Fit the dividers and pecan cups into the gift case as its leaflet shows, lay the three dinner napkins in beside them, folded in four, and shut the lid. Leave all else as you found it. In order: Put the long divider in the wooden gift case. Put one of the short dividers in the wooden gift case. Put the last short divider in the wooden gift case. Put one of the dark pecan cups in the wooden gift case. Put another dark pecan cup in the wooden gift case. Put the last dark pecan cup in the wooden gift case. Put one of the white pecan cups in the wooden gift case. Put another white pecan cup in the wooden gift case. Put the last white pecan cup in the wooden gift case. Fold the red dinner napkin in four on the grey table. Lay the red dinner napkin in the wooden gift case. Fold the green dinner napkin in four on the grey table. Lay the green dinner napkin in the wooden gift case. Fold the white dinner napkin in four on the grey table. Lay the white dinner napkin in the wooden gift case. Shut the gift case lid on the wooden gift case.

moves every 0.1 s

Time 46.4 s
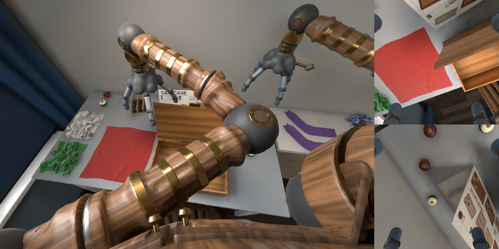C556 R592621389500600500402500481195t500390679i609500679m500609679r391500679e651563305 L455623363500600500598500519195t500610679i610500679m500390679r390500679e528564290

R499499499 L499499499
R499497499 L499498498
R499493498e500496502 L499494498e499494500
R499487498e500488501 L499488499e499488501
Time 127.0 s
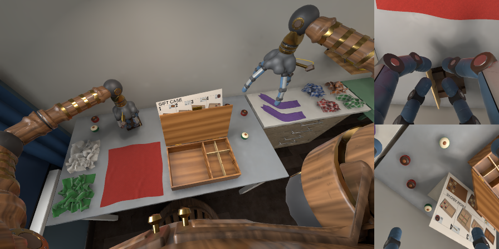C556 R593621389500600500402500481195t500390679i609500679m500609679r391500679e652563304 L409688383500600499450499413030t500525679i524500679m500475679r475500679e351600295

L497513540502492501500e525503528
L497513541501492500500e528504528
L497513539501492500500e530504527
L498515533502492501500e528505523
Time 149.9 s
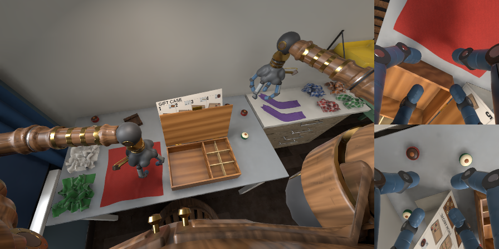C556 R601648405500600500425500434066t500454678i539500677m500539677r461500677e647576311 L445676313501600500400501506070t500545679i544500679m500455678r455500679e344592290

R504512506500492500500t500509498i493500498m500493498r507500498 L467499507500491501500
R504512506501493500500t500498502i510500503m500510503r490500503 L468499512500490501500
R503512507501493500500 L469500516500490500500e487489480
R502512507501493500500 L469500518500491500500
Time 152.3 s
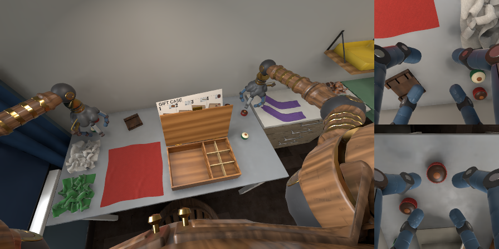C556 R607693427500600500443500418070t500455679i545500679m500545679r455500679e629596328 L365678364500600499433500426070t500545679i544500679m500455678r455500679e331584268

R500516500 L475500516501492500500e504501511
R499513499 L479500512501493500500
R499509499 L484499509501495501500
R500506499 L490499506501497501500
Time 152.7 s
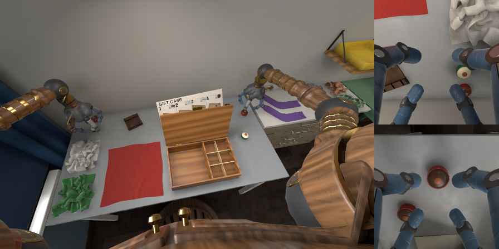C556 R607698427500600500443500418070t500455679i545500679m500545679r455500679e626599328 L356678370501600500440500420070t500545679i544500679m500455678r455500679e332584270

R501503499 L494499503500498501500
R500501499
L499499500
hold
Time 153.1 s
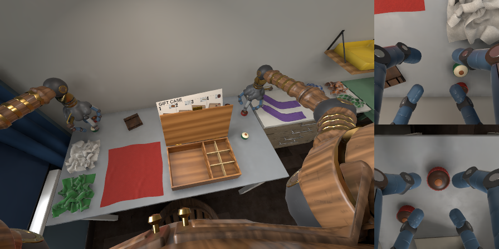C556 R607700428500600500443500418070t500455679i545500679m500545679r455500679e626600328 L354678372500600499442499418070t500545679i544500679m500455678r455500679e332584272

hold
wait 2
R500498498
hold
hold
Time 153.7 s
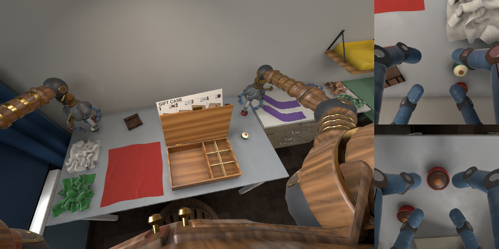C556 R607700427500600500443500418070t500455679i545500679m500545679r455500679e626600328 L354678372500600500442499418070t500545679i544500679m500455678r455500679e332584272

hold
R500501498
R500503498
R500508498
R500512498
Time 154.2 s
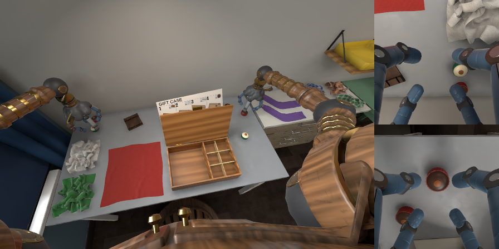C556 R607701427500600500443500418070t500455679i545500679m500545679r455500679e626601328 L354678372500600500442499418070t500545679i544500679m500455678r455500679e332584272

R500515497
R500516498e490506505
R500517498e489506506
R499517498e489508506
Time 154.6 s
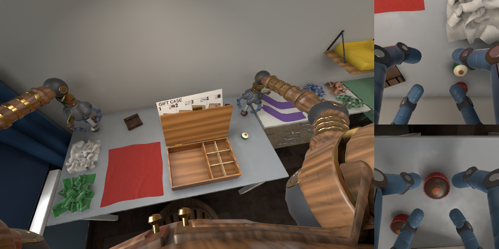C556 R607710427500600500443500418070t500455679i545500679m500545679r455500679e623604329 L354678372500600500442499418070t500545679i544500679m500455678r455500679e332584272

R499516498
R500513499
R501508499
R500504499
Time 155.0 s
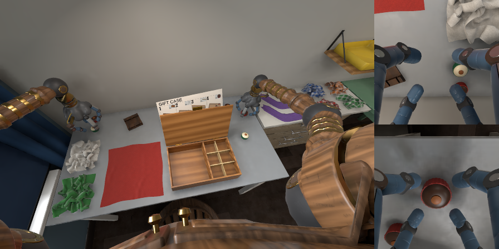C556 R607716426500600500443500418070t500455679i545500679m500545679r455500679e620607329 L354678372500600500442499418070t500545679i544500679m500455678r455500679e332584271

R500501499
R499500498
hold
R500499499
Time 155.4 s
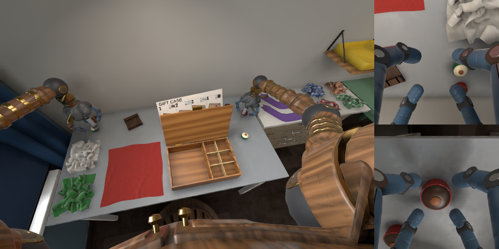C556 R607717426500600500443500418070t500455679i545500679m500545679r455500679e620608329 L354678372500600500442499418070t500545679i544500679m500455678r455500679e332584272

Rt500503500i497500500m500497500r503500500
Rt500505500i495500500m500495500r505500500
Rt500505500
Rt500505500i495500500m500495500r505500500
Rt500505500i495500500m500495500r505500500
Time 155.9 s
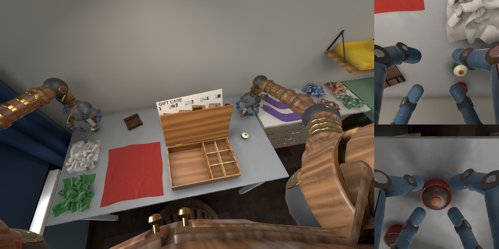C556 R607717427500600500443500418059t500461679i540500679m500540679r460500679e620608329 L354678372500600500442499418070t500545679i544500679m500455678r455500679e332584272

Rt500505500i495500500m500495500r505500500
Rt500505500i495500500m500495500r505500500
Rt500505500i495500500m500495500r505500500
Rt500505500i495500500m500495500r505500500
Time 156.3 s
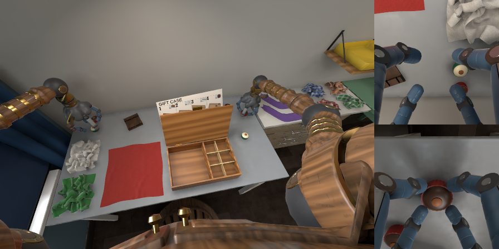C556 R607717427500600500443500418047t500467679i534500679m500534679r466500679e620608329 L354678372500600500442499418070t500545679i544500679m500455678r455500679e332584272

Rt500500499i499500500m500499500r505500500
Rt500503498i496500498m500496498r504500498
Rt500506497i491500496m500491496r508500496
Rt500509496i487500494m500487494r512500494
Rt500508497r511500495
hold
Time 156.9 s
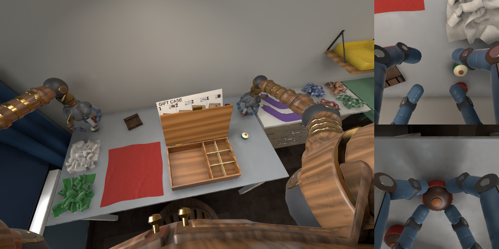C556 R607717427500600500443500418044t500468678i532500679m500532678r468500679e620608329 L354678372500600500442499418070t500545679i544500679m500455678r455500679e332584272

hold
hold
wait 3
R500497499
R500494499
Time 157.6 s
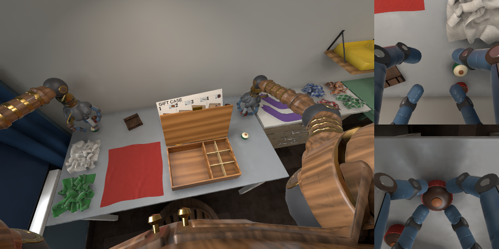C556 R607716427500600500443500418044t500468678i532500679m500532678r468500679e620608329 L354678372500600500442499418070t500545679i544500679m500455678r455500679e332584272

R500490498
R500486498
R500482499
R500478499
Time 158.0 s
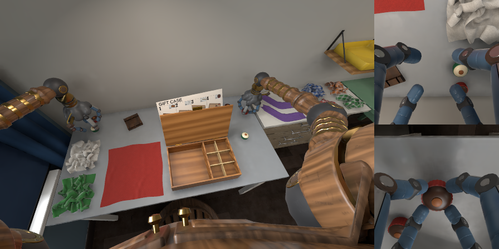C556 R607710426500600501443501418044t500468678i532500679m500532678r468500679e623605328 L354678372500600500442499418070t500545679i544500679m500455678r455500679e332584272

R499474498
R500472495e509485499
R500476486
R499480478
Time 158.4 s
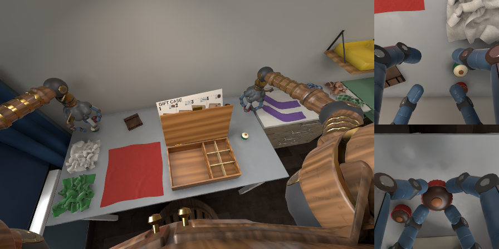C556 R607699422501600501443501418044t500468678i532500679m500532678r468500679e629600325 L354678372500600500442499418070t500545679i544500679m500455678r455500679e332584271

R498486470
R498489466
R498490465
R498491465e517496479 L500500499
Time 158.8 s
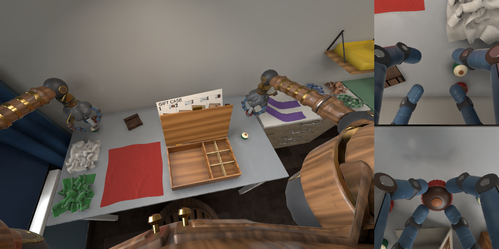C556 R605694408501600501443501418044t500468678i532500679m500532678r468500679e639599313 L354678372500600500442499418070t500545679i544500679m500455678r455500679e332584272

R498491465
R498491465
R498491465
R498491464
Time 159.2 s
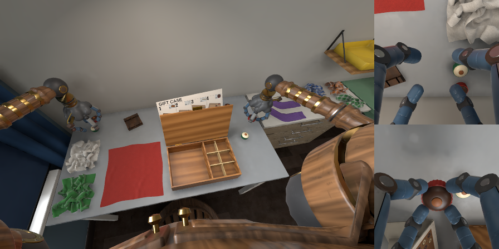C556 R604690393501600501443501418044t500468678i532500679m500532678r468500679e647597301 L354678372500600500442499418070t500545679i544500679m500455678r455500679e332584272

R497491464
R495491465i488499495m501489496r511501495e510495480
R492493467500500500500
R488495468501500500500
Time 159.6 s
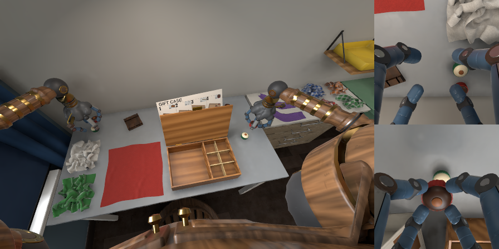C556 R602688380501600502443502418044t500468678i532500679m500532678r469500678e653596290 L354678372500600500442499418070t500545679i544500679m500455678r455500679e332585272

R484496468501500500500
R483496468502500500500
R482497468502500500500
R482497468502500500500
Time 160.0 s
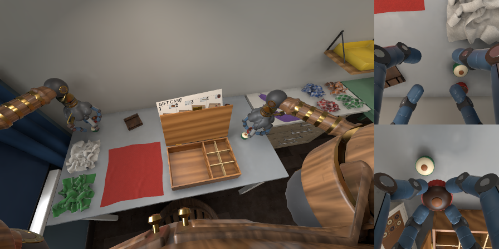C556 R594686364501600506443506418044t500468678i532500679m500532679r469500678e655598280 L354678372500600500442499418070t500545679i544500679m500455678r455500679e332585272

R482497468502500500500
R481497470502500500500
R478498475
R475499481501500500500
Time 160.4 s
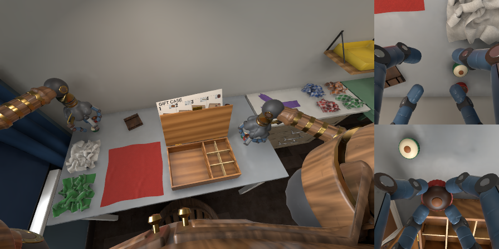C556 R584685353502600509443508419044t500468678i532500679m501532679r469500678e656600273 L354678372500600500442499418070t500545679i544500679m500455678r455500679e332585273

R470500489
R466501495
R465502498
R465501498
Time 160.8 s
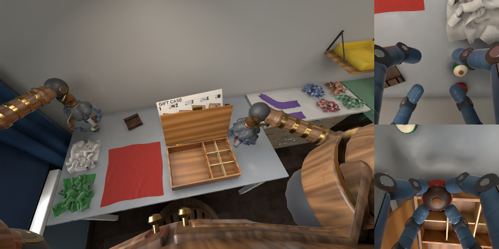C556 R570686351502600509443509419044t500468678i532500679m501532679r469500678e652605280 L354678372500600500442499418070t500545679i544500679m500455678r455500679e333585273

R465501498
R465501497
R468502498
R473504498
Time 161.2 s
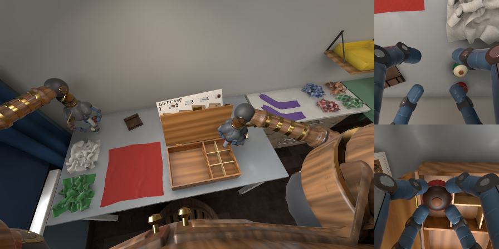C556 R555687351502600509443509419044t500468678i532500679m500532679r469500678e645611292 L354678372500600500442499418070t500545679i544500679m500455678r455500679e333585272

R482509498
R489512499i488501495m500489495r511499495
R495512499e493510503
R498511498e495508500
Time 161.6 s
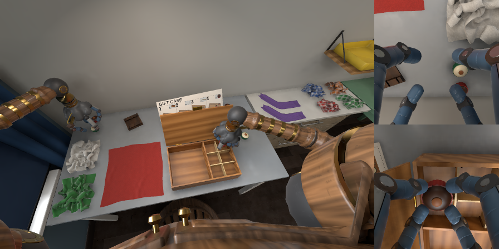C556 R550691350502600509443509418044t500468678i532500679m500532678r469500678e641616295 L354678372500600500442499418070t500545679i544500679m500455678r455500679e333584272

R500508499e497505500
R501504500e497503501
R500502499500500500500
R500500499
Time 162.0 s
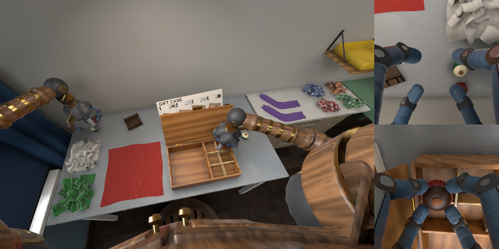C556 R550694350502600509443509418044t500468679i532500679m500532678r469500678e641617295 L354678372500600500442499418070t500545679i544500679m500455678r455500679e333584272

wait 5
R501500499
hold
hold
hold
R501500499
R501502499i488499495r511501495
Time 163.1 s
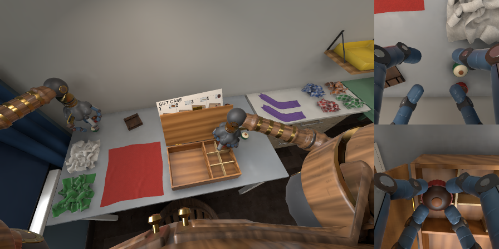C556 R550694350502600509443509418044t500468679i532500679m500532678r469500678e641617295 L354678372500600500442499418070t500545679i544500679m500455678r455500679e333584272

R501504499
R500506499
R501508499
R501510499
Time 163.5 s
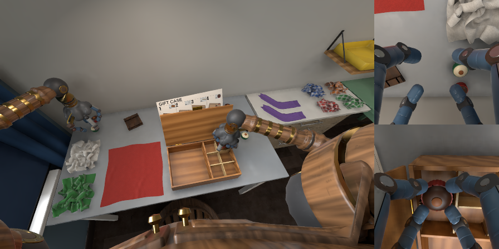C556 R550697350502600509443508418044t500468679i532500679m500532678r469500678e640618294 L354678372500600500442499418070t500545679i544500679m500455678r455500679e333584272

R501510500
R501509500
R501508499
R501507498
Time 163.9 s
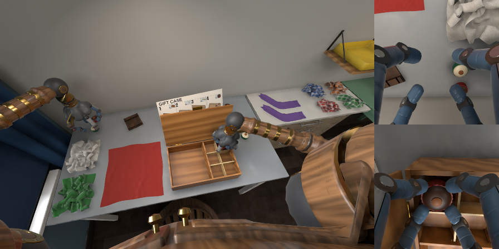C556 R551702351502600509443509418044t500468679i532500679m500532678r469500678e640619294 L354678372500600500442499418070t500545679i544500679m500455678r455500679e333584272

R500505499
R501504500
hold
hold
